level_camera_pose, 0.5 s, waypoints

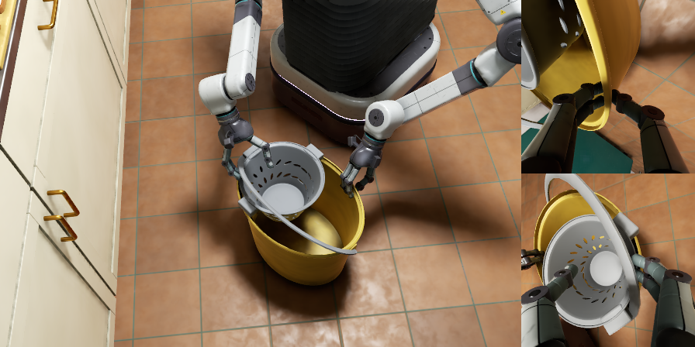R -89 1295 824, 33 81 -49, -94 33 -8, 76, tips 0 -53 146, 12 40 147, -12 41 147. L 188 1374 794, -30 85 -44, 84 45 30, 1, tips 0 8 145, 12 -10 147, -12 -10 147. Camera 1645, -4 85 53, 100 5 0
R478824456533581451406533492076t500500500i500500500m500500500 L547843448470585456584545530001t500500500i500500500m500500500

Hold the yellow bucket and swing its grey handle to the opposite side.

R473836455533581452406534493071t500508500i500501500m500502500 L547844448470585456584545531000t500498499i500506497m500504498
